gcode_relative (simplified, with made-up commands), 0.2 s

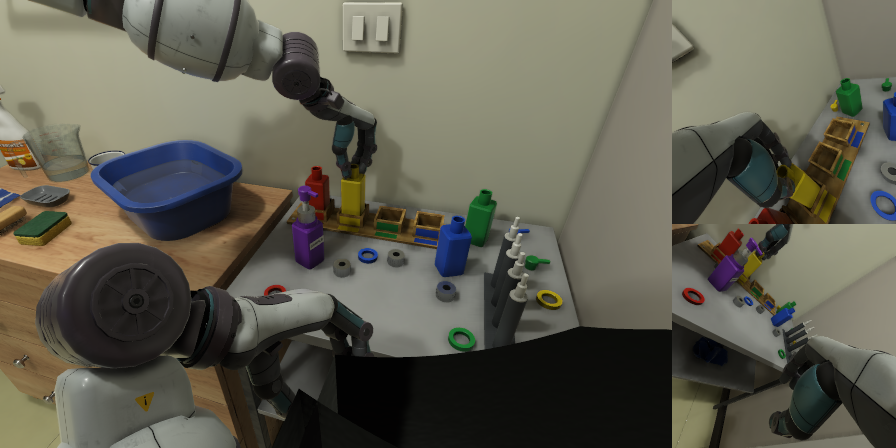R 377 -19 911, 0 -39 -92, 95 -29 12, 50, tips 22 23 154, 30 93 155, 6 93 154. L 846 155 945, 1 -1 -100, -93 37 -1, 14, tips 21 -38 153, 30 -75 154, 6 -70 154. Base. Camera 163 -145 1306, 74 37 -57, 44 -90 -2

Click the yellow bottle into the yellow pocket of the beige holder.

T1 G91 G1 X0.0 Y0.0 Z0.0 A0.0 B0.0 C0.0 S49.9
T2 G91 G1 X0.4 Y-0.3 Z-10.3 A0.0 B0.0 C0.0 S0.2
